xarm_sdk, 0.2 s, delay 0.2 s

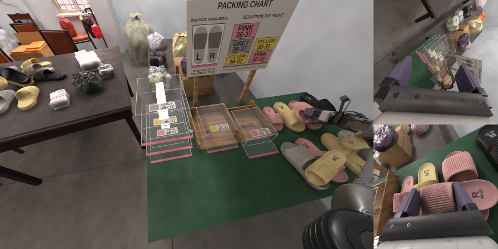R 218 -946 105, 81 -34 -48, -49 -84 -22, 70. L 505 168 654, 55 -33 -76, 30 -77 56, 94. Base. Head -36 52. Camera 221 -44 659, 50 -36 -79, -59 -81 0
right.set_servo_cartesian([218.3, -945.8, 104.7, -155.1, -58.1, -51.5])
right.set_gripper_position(635)
left.set_servo_cartesian([504.6, 168.1, 654.1, 143.8, -19.0, 35.0])
left.set_gripper_position(850)
base.move(0.0, 0.0, 0.0)
head.move(-36.0, 51.9)

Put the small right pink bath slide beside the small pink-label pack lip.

right.set_servo_cartesian([218.7, -945.2, 104.2, -155.4, -58.3, -51.1])
right.set_gripper_position(537)
left.set_servo_cartesian([504.7, 168.2, 654.2, 143.8, -19.0, 35.0])
head.move(-36.0, 52.1)
